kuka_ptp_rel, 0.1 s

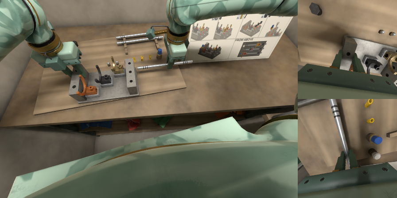R joints 110 45 -104 116 120 -95 15, 457 -182 888, 0 1 -100, 99 -11 0, 12. L joints 80 40 -63 111 131 -137 -69, 480 184 912, 0 0 -100, -11 -99 0, 30. Torso joints 243. Base. Camera 165 -15 1253, 39 -10 -91, -25 -97 0

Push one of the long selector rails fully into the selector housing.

R: PTP_REL {A1 -0.09, A2 -0.60, A3 0.15, A4 -0.31, A5 0.01, A6 0.21, A7 0.20}
R: GRIP(0.0)
L: GRIP(19.5)
